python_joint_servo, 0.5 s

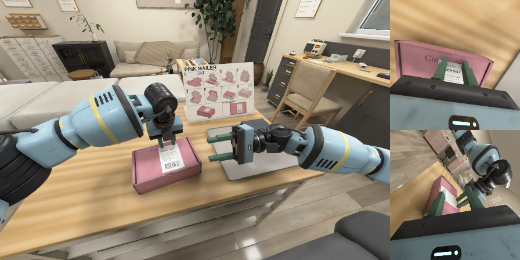R joints 87 67 -71 116 -16 38 20, 450 -133 156, 7 100 -6, 39 3 92, 50. L joints 117 8 -84 78 -105 93 -104, 580 -1 86, 19 4 -98, 12 -99 -1, 34. Torso joints 366. Base. Head -14 41. Camera 211 -20 456, 74 -18 -65, -24 -97 0
right.servo_j([1.524, 1.167, -1.232, 2.026, -0.276, 0.669, 0.347])
right.gripper.move(0.050)
left.servo_j([2.051, 0.138, -1.465, 1.358, -1.831, 1.623, -1.822])
left.gripper.move(0.034)
torso.move(0.366)
base.move(0.000, 0.000, 0.000)
head.move(-0.244, 0.708)

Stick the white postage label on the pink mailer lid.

left.servo_j([2.052, 0.179, -1.454, 1.661, -1.807, 1.698, -1.570])
head.move(-0.242, 0.707)
